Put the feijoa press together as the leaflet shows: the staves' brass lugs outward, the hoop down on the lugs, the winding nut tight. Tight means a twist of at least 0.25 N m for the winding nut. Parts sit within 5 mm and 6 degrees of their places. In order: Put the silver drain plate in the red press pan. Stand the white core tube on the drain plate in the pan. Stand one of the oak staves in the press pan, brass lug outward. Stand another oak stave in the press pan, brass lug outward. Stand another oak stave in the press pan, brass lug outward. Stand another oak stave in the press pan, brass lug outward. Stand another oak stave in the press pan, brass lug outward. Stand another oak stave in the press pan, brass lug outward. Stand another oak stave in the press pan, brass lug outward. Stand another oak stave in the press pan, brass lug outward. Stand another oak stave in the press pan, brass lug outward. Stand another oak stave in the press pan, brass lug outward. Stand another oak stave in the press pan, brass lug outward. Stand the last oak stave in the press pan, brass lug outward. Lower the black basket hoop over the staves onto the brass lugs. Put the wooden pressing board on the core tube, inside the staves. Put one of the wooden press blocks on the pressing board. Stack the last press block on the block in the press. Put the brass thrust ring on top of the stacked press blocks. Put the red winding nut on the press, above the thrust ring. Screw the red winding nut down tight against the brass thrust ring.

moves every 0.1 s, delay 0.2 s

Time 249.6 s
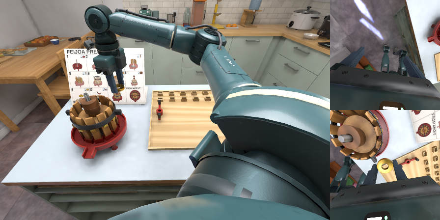C541 R453569367501600500524500597043e529531359 L390543253500600500565500576110e391502180 E450541

R463483483
R470491485
R479501490
R488510495
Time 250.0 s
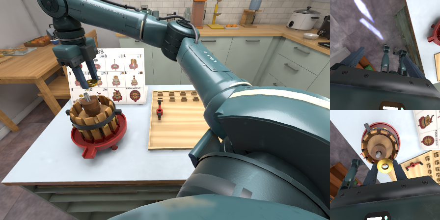C541 R436560359501600500524500597043e509526355 L390543253500600500565500576110e391502180 E450541

R495514498500499500500
R499511499
R500506500
hold
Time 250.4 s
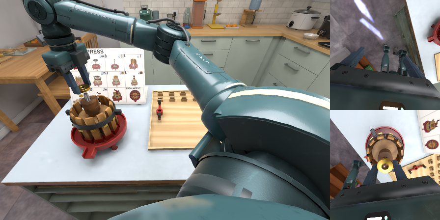C541 R431564356501600500524500597043e503527353 L390543253500600500565500576110e391502180 E450541

hold
hold
R500501500
R501504500500500501500
R501507500
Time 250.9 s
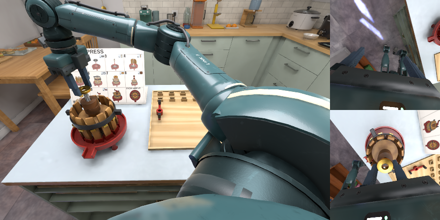C541 R431565356500600500524500597043e504528353 L390543253500600500565500576110e391502180 E450541

R500510500
R499514500
R500516500
R500513500e501501501
